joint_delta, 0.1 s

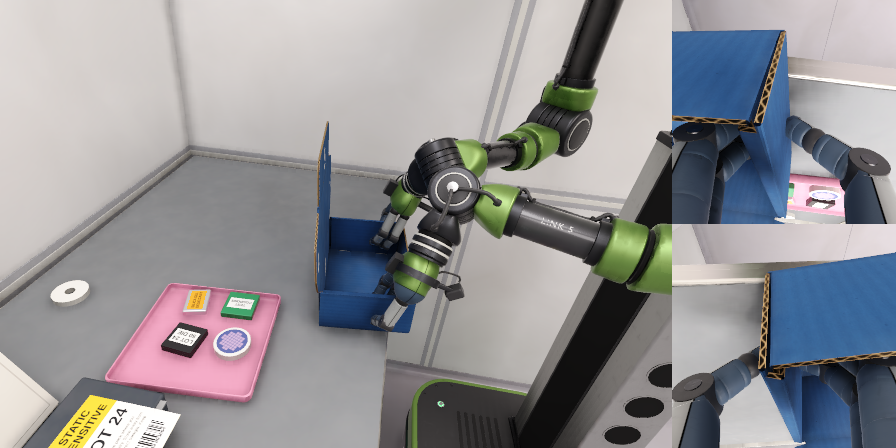R joints -43 -8 100 -43 -102 -49, 413 -57 37, 37 4 -93, -8 100 2, 9, tips 0 -11 143, 12 15 144, -12 15 145. L joints -23 -20 112 -41 -88 -60, 396 177 36, 38 -8 -92, 3 100 -8, 3, tips 0 8 143, 12 -14 146, -12 -11 146. Torso joints 752. Base. Camera 412 665 512, 11 -84 -53, -98 -17 6

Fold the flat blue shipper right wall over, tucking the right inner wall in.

R517486519523528489491t500522488i500489497m500480492 L500500495499502501497t500479489i500520492m500525487 B500500500
